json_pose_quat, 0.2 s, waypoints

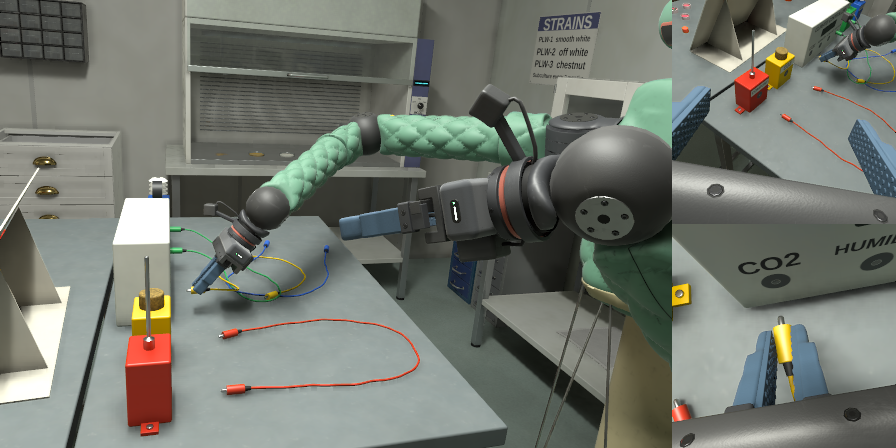R 821 -562 60, 61 -19 -77, -29 -96 0, 13. L 861 25 362, 20 -91 -37, -98 -19 -7, 110. Camera 1222 411 512, -58 -77 -28, -81 58 7
{"right": {"position": [0.821, -0.562, 0.060], "rotation": [0.053, 0.929, -0.138, 0.339], "gripper": 0.013}, "left": {"position": [0.861, 0.025, 0.362], "rotation": [0.335, 0.623, -0.543, 0.452], "gripper": 0.110}}

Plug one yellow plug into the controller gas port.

{"right": {"position": [0.822, -0.562, 0.060], "rotation": [0.055, 0.929, -0.139, 0.338], "gripper": 0.000}, "left": {"rotation": [0.335, 0.624, -0.543, 0.451]}}
